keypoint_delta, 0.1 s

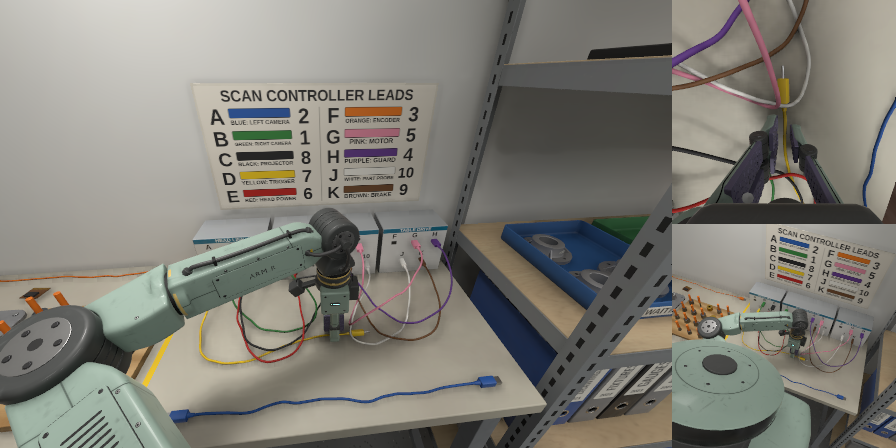R -4 479 382, 0 100 1, 6 0 -100, 15. Base. Camera 490, 0 49 87, 100 0 0

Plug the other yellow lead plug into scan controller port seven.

R500503500501501485499501515 B500500500
